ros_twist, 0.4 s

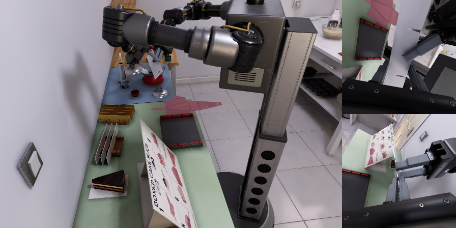R 454 -13 402, 4 88 -47, 61 35 71, 4. L 453 28 398, -61 -35 -71, -61 -35 70, 49. Base. Camera 64 972 851, 25 -77 -59, -96 -29 -3

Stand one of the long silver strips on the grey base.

right_twist: {linear: {x: 0.000, y: 0.000, z: 0.000}, angular: {x: 0.00, y: 0.00, z: 0.00}}
right_gripper: {position: 0.000}
left_twist: {linear: {x: 0.001, y: 0.000, z: -0.001}, angular: {x: 0.00, y: 0.00, z: 0.00}}
left_gripper: {position: 0.080}
cmd_vel: {linear: {x: 0.000, y: 0.000}, angular: {z: 0.000}}
